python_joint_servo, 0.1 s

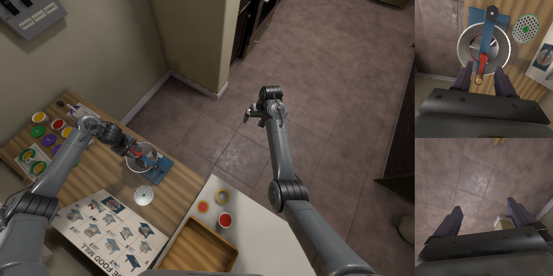R joints 32 -1 -1 63 -5 -95 7, 608 -220 315, 0 0 -100, 0 100 0, 94. L joints 24 44 -30 79 -84 -41 157, 442 381 260, 0 -1 -100, -86 51 0, 47. Torso joints 774. Base. Camera 216 2 1058, 36 2 -93, 4 -100 0
right.servo_j([0.560, -0.023, -0.022, 1.098, -0.084, -1.659, 0.114])
right.gripper.move(0.094)
left.servo_j([0.425, 0.763, -0.516, 1.370, -1.458, -0.708, 2.749])
left.gripper.move(0.047)
torso.move(0.774)
base.move(0.000, 0.000, 0.000)

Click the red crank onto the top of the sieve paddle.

finish()
